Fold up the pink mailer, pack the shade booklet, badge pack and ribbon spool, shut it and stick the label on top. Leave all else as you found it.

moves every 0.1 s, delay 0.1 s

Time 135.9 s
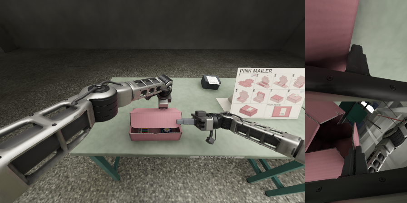C543 R527597317400500500500433426002e614569259 L515623359501598517501483598000e466551300 E500543

R501487493457501500518
R501489496464501500500
R501492498475500500500
R506496499487500500500
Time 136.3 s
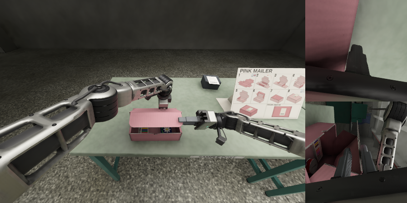C543 R527592314400500501500403474020e617563258 L515623359501599517501483599000e466551300 E500543

R514498499
R524499500
R528500500502500500500e506491494
R519500501510500500500e504493497
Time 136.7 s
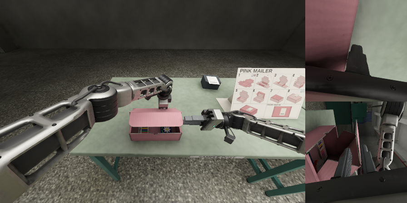C543 R535592314400500502499402481020e619561256 L515623359501599517501483599000e466551300 E500543

R506500503519499501540
R500500503526499501540
R500499504531500500540
R500499504533500500540
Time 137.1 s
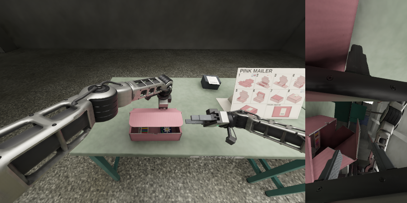C543 R538592315400500501500413451071e620560255 L515623359501599517501483599000e466551300 E500543

R500500504533500500539
R500500504533500500500
R500499504533500500500
R499499504533500500500
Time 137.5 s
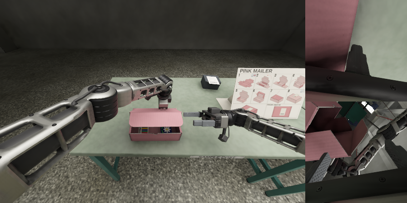C543 R538591317400500501499448415110e619563255 L515623359501599517501483599000e466551300 E500543

R500499504532500500500
R500500504528500501500
R500500503522500501500e498502501
R500500502513500500500
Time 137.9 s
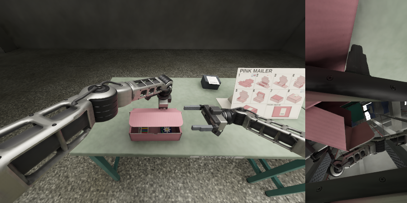C543 R538591319400500501499486401110e617566255 L515623359501599517501483599000e466551300 E500543

hold
hold
hold
R495499499497500500500
R489499499494500500500 L500500500500499500500
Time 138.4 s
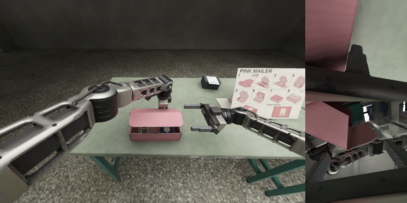C543 R538591319400500501499498400110e617566255 L515624359501599517501483599000e466551300 E500543

R475499500
R462499500
R456500499
R459500500
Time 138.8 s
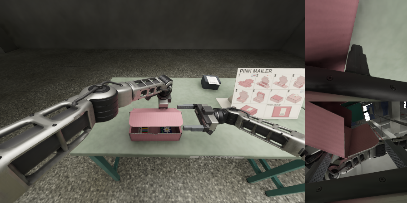C543 R530591319400500501499492400110e615569258 L515623359500599517500483599000e466551300 E500543

R475501502
R492503505502500500494 L500501501
R500508505508500500500
R501512504514500500500
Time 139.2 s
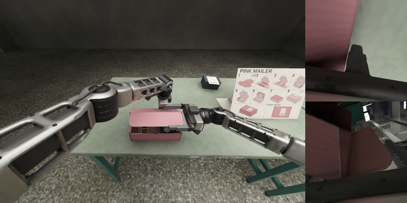C543 R516591320400500500500494400106e610573262 L515623359500599517500483599000e467551300 E500543

R501515506514500500500
R500515509511500500500
R500513512508500500500
R500512513505500500494
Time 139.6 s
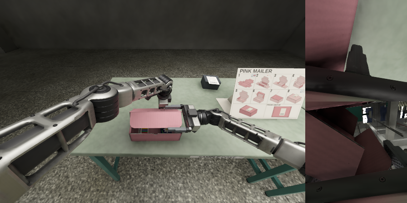C543 R516597323400500500500513401104e606577263 L515623360500599517500483599000e467552300 E500543

R500512512 L500501500
R500511511501501500491
R500510507501501500500
R500510504500501500490e497501503
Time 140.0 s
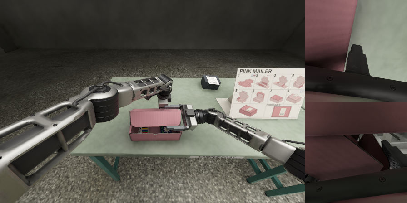C543 R516601327400500499500520402097e602579266 L515623360500599517500483599000e467551300 E500543

R501510503498501500490
R501512499494501500490
R501514498492501500500
R501515496491500500494
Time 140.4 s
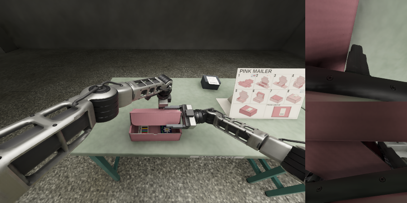C543 R516603328400500500500524403082e601579267 L515623359501599516500484599000e467552300 E500543

R500511497493500500500
R501512495494500500513
R502512491493500500500
R503509488492500500513
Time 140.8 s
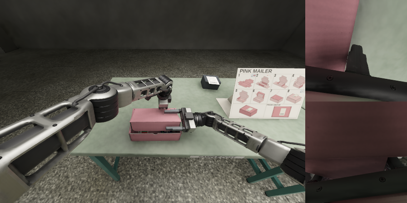C543 R516606326400500500500519402078e601580266 L515624359500599517500483599000e466552300 E500543

R503508487491500500500
R502508490492500500504 L499495501
R501509492493500500500 L491474504
R501510495495500500500 L481452506
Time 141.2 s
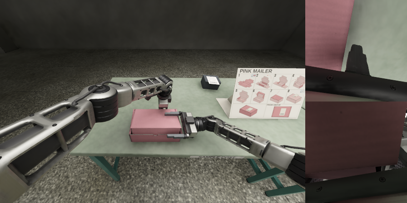C543 R517610322400500500500508400107e602581263 L515623360500599517500483599000e466551300 E500543

R500511496 L468446501
R500511497 L461453495
R500507498 L472472495
R500502499 L490491498
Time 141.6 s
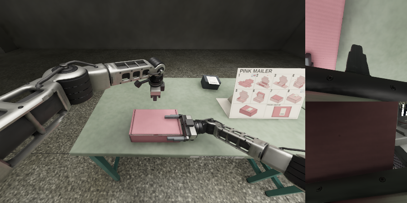C543 R517613321400500500500506400107e602582262 L503602360501598518500482598000e447539305 E500543

R502496499
R505487498
R511477499
R516474500499500500500
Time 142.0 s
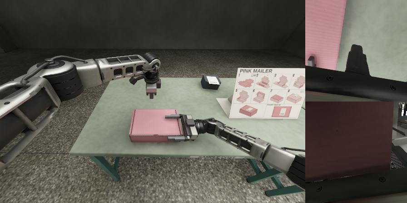C543 R518611320400500500500505400106e603581262 L500600359501599517500483599000e444538305 E500543

R512483500
R504494500
hold
hold
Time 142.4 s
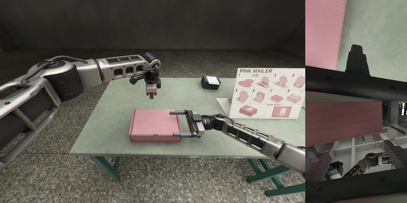C543 R523604320400500500500504400106e608577260 L500600359500599517500483599000e444538305 E500543

R503500496505496494500 L489499488501510503500
R506499492511492487500 L477499473501520505500
R508498490516488481500 L468498463501527507500
R509499489519486478500 L463498456501532508500
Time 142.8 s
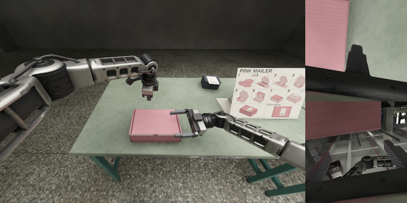C543 R524604318401510495506511401106e610573261 L495599354499598518515482597000e435536305 E500543

R511499488520485477500 L461498453501535509500
R512499488520485476500 L461498453501535509500
R513499490520486476500e509473506 L461498453501535509500e455488477
R513499491520486477500e507474506 L460498453501535509500e456488474
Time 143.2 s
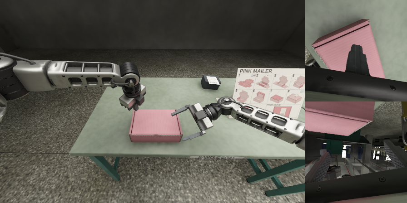C543 R528603314411542483531530410106e615562264 L481599337497598522557484580000e413532298 E500543

R514498491520485477500 L461498453500535509500
R514497491520485476500 L462498454500534509500
R514497492520485476500 L467499460501530508500
R515497493519485476500 L474499468501523507500
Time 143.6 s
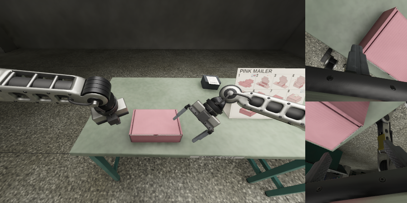C543 R534602309440579485566537434106e618552266 L461598314497597526594494534000e394529286 E500543

R515496494519486477500 L485500482500513504500
R515495495520486477500
R515494495520485476500 L500500500
R514493495519486477500
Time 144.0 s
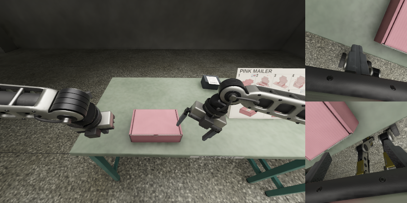C543 R541600306475597503589525461106e617547269 L454597306497596528599499512000e386529278 E500543

R512493496517488480500
R509494497513490484500
R505497499507494491500
hold
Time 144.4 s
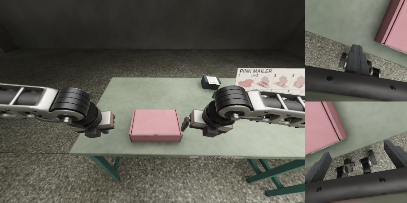C543 R546597304502597525599502483106e615545273 L454597306497596527599499513000e387529278 E500543

R500500500500500500500
hold
B499500499
B494500493
B483500481
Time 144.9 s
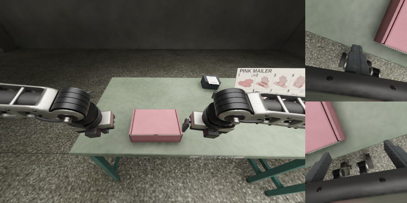C543 R546597304504596527599500485106e615545273 L454597306497596527599499513000e387529278 E500543

B470501467
B458502455
R501500498 B449502445
R501500499 L501500500500501500500 B443503438
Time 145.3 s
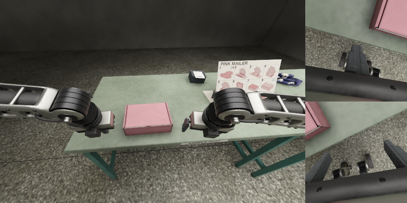C543 R546597304504596527599500484106e613545278 L454597306497596527599499513000e385529278 E500543

B439504433
B437504431
B438504432
B442504436
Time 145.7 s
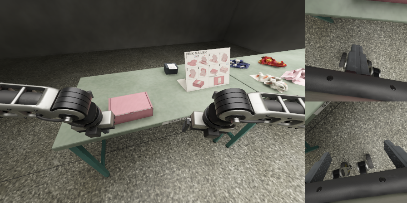C543 R547597304504596527599500485106e613545279 L454597306497596527599500512000e385529279 E500543

L499500500 B448503442
B456502451
B466501463
B478501476
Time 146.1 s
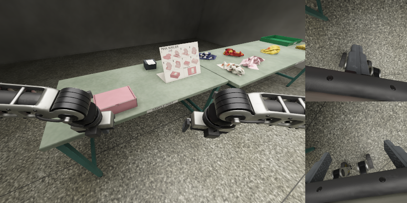C543 R547597304504596527599500485106e615545273 L454597306497596527599500512000e387529278 E500543

L499501501 B491500489
R498501502 B503500493
L499501501 B516500485
B527499472
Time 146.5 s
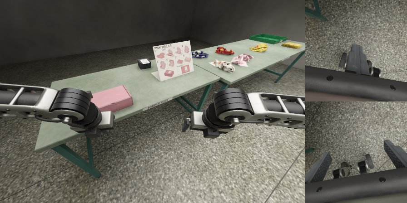C543 R546597304504596527599500485106e614545273 L454597306497596527599499512000e386529277 E500543

R501501501 L501501502 B538498460
B547498450
R501500501 B554497441
R501500501 L500500501 B559497435
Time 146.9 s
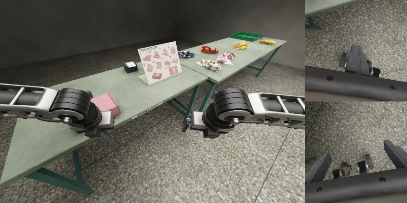C543 R547597304504596527599500484106e613545273 L454597306497596527599499512000e385529272 E500543

B563496432
B564496431
B562496433
B558496437
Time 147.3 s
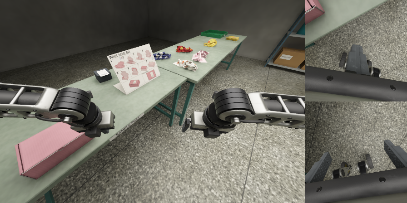C543 R547597304504596527599500485106e613545272 L454597306497596527599499512000e385529271 E500543

B552497443
R500500499 B544498452
B534499463
B523499475
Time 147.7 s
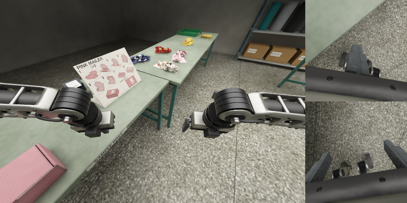C543 R547597304504596527599500485106e614545272 L454597306497596527599500512000e386528274 E500543

B511499487
R499499499 L499499498 B506500501
B513501515
R499500501 B527501529
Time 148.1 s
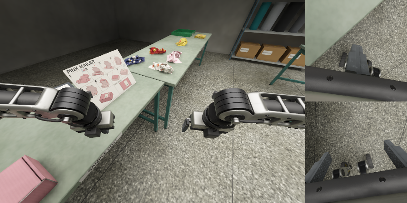C543 R546597304504596527599500485106e614545273 L454597306497596527599500512000e386529278 E500543

R499502504500500500500 L499502503500499500500 B540501542
B550502553
B557503560
B561504564
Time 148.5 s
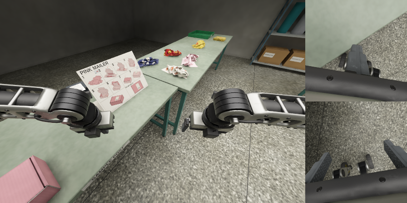C543 R546597304504596528599501485106e615545268 L454597306497596528599500513000e388529277 E500543

B561504565
B558503562
R499499499 B552503556
B543502547
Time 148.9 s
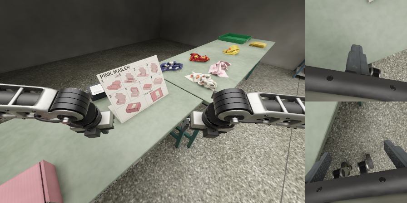C543 R546597304504596527599500485106e616545267 L454597306497596527599499513000e388529277 E500543

B532501535
B520501521
R502499498 B507500508
L501499499
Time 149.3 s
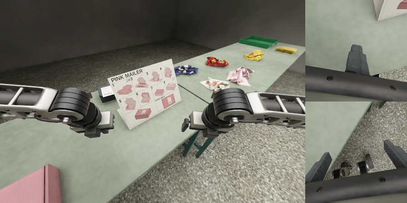C543 R546597304504596527599500484106e615545272 L454597306497596527599499513000e387529277 E500543

hold
hold
hold
hold
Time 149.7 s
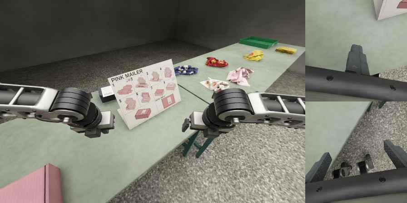C543 R546597304504596527599500485106e615545273 L454597306497596527599500513000e387529278 E500543

hold
L499501503495493494530
L499501507490486487500
L498501510486481481500
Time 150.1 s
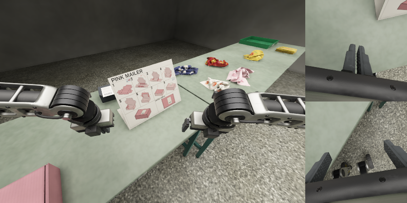C543 R546597304504596527599500485106e615545273 L454597307501598522598494520021e386529277 E500543

L498501512484477477500
L498500513483474475500
L498499514483474474500
L497499515484473475500
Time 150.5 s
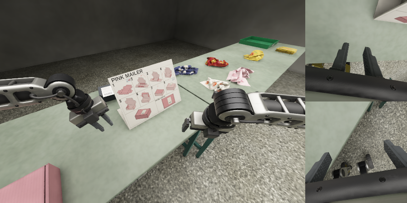C543 R546597304504596527599500485106e615545273 L453598312531595503578473557030e380532269 E500543

L496500516484472475500
L495501517484472475500
L494502518483472475500
L493503520483472475500
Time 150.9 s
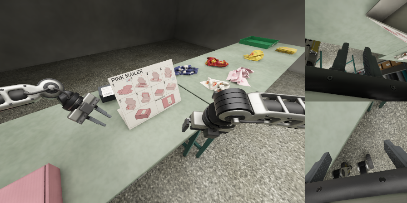C543 R546597304504596527599500485106e615545273 L451598320564577502534470589030e377537262 E500543

L493504522483472476500
L494504524483472476500
L495504526483472475500e501513498
L496504528484472474500e503514502
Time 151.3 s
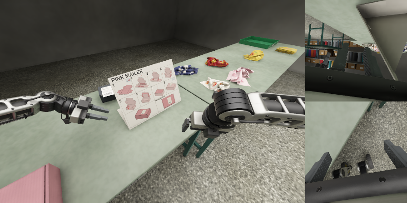C543 R546597304504596527599500485106e615545273 L449599328582555514491488599030e376543259 E500543

L496503531484472474500
L495502534485473473500
L494501536485473472500
L493500536485473472500
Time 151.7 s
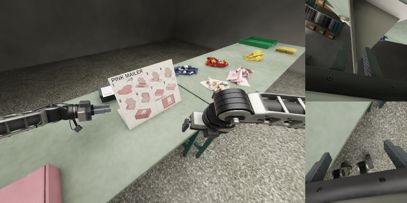C543 R546597304504596527599500485106e615545273 L446601344587524544450529582030e378551260 E500543

L491499535486474472500
L488500534486475471500
L486502534485476470500
L485503532485477469500
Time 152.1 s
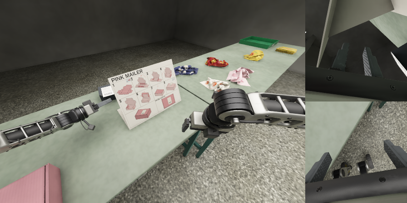C543 R546597304504596527599500485106e615545273 L442602359569503572446568549030e382562261 E500543

L484504529485478469500e514525500
L484506525484479468500e515523500
L485508522485481469500
L487509518487485473500
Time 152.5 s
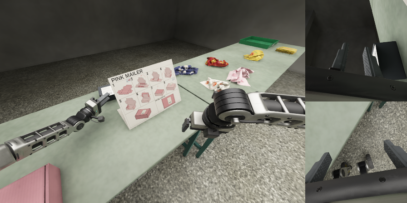C543 R546597304504596527599500485106e615545273 L436604370545497589470594518030e388573261 E500543

L490507513490488478500
L494503507494493487500
L498501502
hold
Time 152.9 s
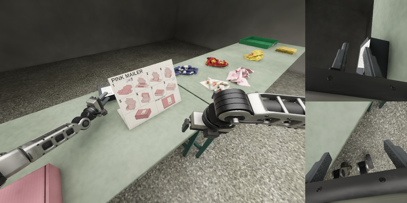C543 R546597304504596527599500485106e615545273 L431607376528500596500600500030e394580260 E500543

hold
hold
hold
L501499500
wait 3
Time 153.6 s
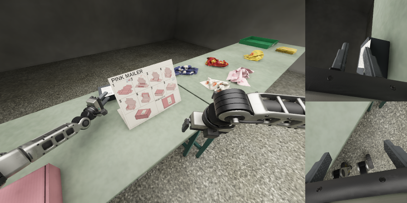C543 R546597304504596527599500485106e615545273 L431607376528500596500600500030e394581260 E500543

L500517511
L499531521
L496523525
L491508523
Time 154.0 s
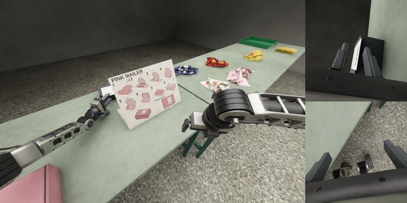C543 R546597304504596527599500485106e615545273 L431615382528500596500600500030e399581266 E500543

L492501516
L495500509
L498500504
hold
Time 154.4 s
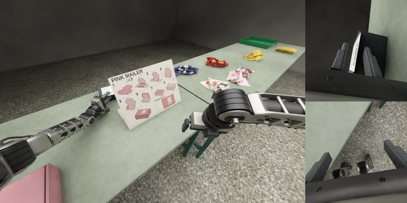C543 R546597304504596527599500485106e615545273 L428616388528500596500600500030e404579274 E500543

hold
L500500500500500500470
hold
hold
hold
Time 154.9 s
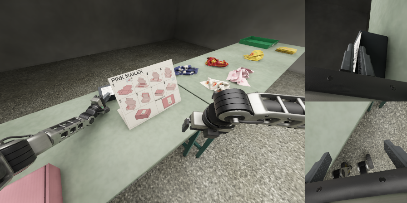C543 R546597304504596527599500485106e615545273 L428616388528501596500600500000e404579274 E500543

hold
L499498501498500499500
L499493501496500498500
L499486502495500497500
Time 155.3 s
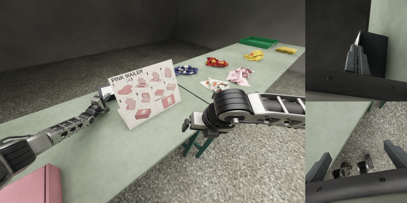C543 R546597304504596527599500485106e615545273 L428616389528500596500600500000e403579274 E500543

L499482503493500496500
L500477503493500497500
L501474503494500497500
L502476502495500498500
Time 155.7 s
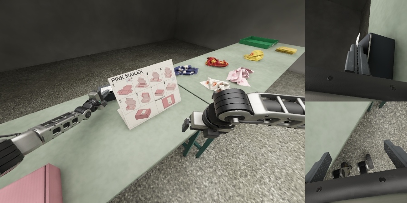C543 R546597304504596527599500485106e615545273 L428608390528509595505599489000e398575272 E500543

L502480502497500499500
L502489501
hold
hold
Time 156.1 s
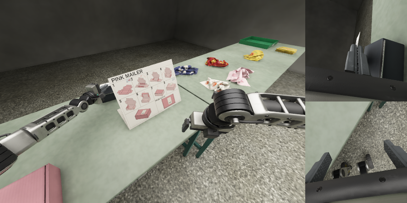C543 R546597304504596527599500485106e615545273 L429599391529513595507599484000e396575270 E500543

hold
hold
hold
hold
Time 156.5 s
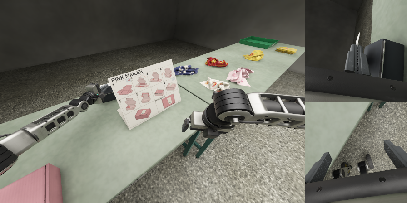C543 R546597304504596527599500485106e615545273 L429600391529513595507599484000e396575270 E500543

hold
B500500502
B500500508
L500501499 B500500517
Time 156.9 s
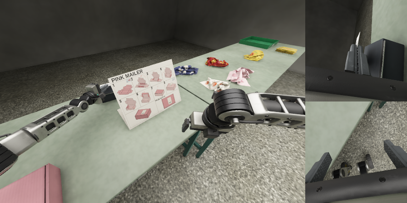C543 R546597304504596527599500485106e615545273 L429600391529513595507599484000e396575270 E500543

B500500526
L499500499 B500500534
R499500500 B500500543
L499500500 B500500550
